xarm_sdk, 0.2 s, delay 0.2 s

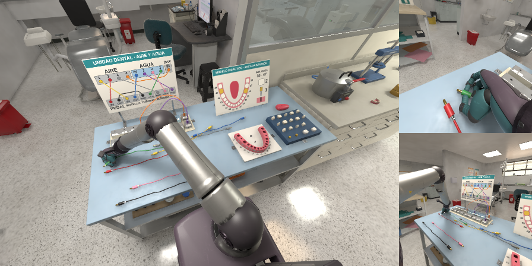R 585 462 816, -26 37 -89, 82 58 0, 1, tips 18 35 105, 20 58 108, 7 44 64, -9 41 57, -21 40 52. Base. Camera 15 130 1606, 60 -21 -77, -33 -94 0
arm.set_servo_cartesian([585.0, 462.2, 815.5, 179.7, -27.0, 125.3])
arm.set_gripper_position(8)
arm.move_thumb(17.6, 34.8, 105.0)
arm.move_index(19.8, 57.7, 107.6)
arm.move_middle(6.6, 43.8, 64.1)
arm.move_ring(-9.4, 40.8, 57.1)
arm.move_little(-21.2, 40.5, 52.3)
base.move(0.0, 0.0, 0.0)

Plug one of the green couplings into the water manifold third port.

arm.set_servo_cartesian([574.2, 440.5, 865.2, 178.9, -24.0, 126.6])
arm.set_gripper_position(0)
arm.move_thumb(20.1, 42.2, 102.9)
arm.move_index(20.2, 49.4, 103.4)
arm.move_middle(6.6, 45.3, 61.7)
arm.move_ring(-10.4, 41.6, 56.4)
arm.move_little(-21.2, 41.5, 51.3)
